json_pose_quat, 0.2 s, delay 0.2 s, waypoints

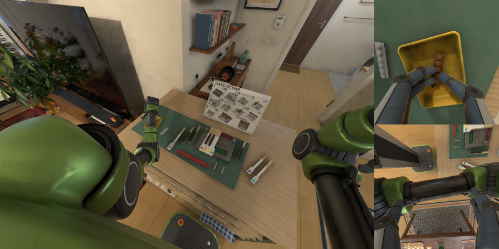R 270 -206 1447, 0 0 -100, 100 0 0, 126, tips 0 -75 146, 12 74 147, -12 74 147. L 558 619 924, 1 -6 -100, 6 100 -6, 6, tips 0 13 144, 12 -10 146, -12 -11 145. Base. Head 30 48. Camera 103 41 1663, 58 33 -75, 50 -87 0
{"right": {"position": [0.270, -0.206, 1.447], "rotation": [0.000, -0.707, -0.707, 0.001], "gripper": 0.126, "thumb": [0.000, -0.075, 0.146], "index": [0.012, 0.074, 0.147], "middle": [-0.012, 0.074, 0.147]}, "left": {"position": [0.558, 0.619, 0.924], "rotation": [0.004, 0.028, 0.999, -0.030], "gripper": 0.006, "thumb": [0.000, 0.013, 0.144], "index": [0.012, -0.010, 0.146], "middle": [-0.012, -0.011, 0.145]}, "base": [0.000, 0.000, 0.000], "head": [0.523, 0.838]}

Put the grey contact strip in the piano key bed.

{"right": {"rotation": [0.000, -0.707, -0.707, 0.000]}, "left": {"position": [0.559, 0.619, 0.927], "rotation": [0.002, 0.032, 0.999, -0.028], "gripper": 0.016, "thumb": [0.000, 0.017, 0.146], "index": [0.012, -0.016, 0.147], "middle": [-0.012, -0.016, 0.147]}}
